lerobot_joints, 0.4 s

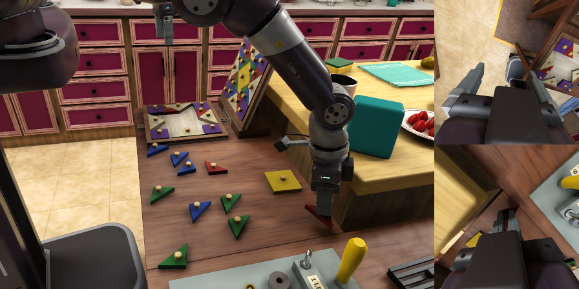R joints 32 79 10 45 -4 36 15, 543 -505 56, 13 -13 -98, -70 -71 0, 12. L joints 14 29 28 93 1 30 -14, 450 281 197, 1 0 -100, 0 -100 0, 94. Torso joints 794. Base. Camera 132 -820 502, 37 74 -55, 91 -42 5
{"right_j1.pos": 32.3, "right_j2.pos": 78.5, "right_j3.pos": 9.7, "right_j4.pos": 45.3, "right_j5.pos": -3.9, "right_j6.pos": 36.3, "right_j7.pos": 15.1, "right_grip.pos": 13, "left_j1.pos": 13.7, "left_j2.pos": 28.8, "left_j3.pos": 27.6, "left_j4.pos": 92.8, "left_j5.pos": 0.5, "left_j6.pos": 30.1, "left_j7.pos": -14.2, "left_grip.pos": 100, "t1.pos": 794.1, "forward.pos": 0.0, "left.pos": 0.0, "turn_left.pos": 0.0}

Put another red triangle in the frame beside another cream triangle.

{"right_j1.pos": 25.9, "right_j2.pos": 61.2, "right_j3.pos": 20.7, "right_j4.pos": 64.2, "right_j5.pos": -6.5, "right_j6.pos": 24.2, "right_j7.pos": 19.8, "right_grip.pos": 0, "left_j1.pos": 13.7, "left_j2.pos": 28.8, "left_j3.pos": 27.6, "left_j4.pos": 92.8, "left_j5.pos": 0.6, "left_j6.pos": 30.1, "left_j7.pos": -14.2, "left_grip.pos": 100, "t1.pos": 794.0, "forward.pos": -0.2, "left.pos": 0.0, "turn_left.pos": 0.0}
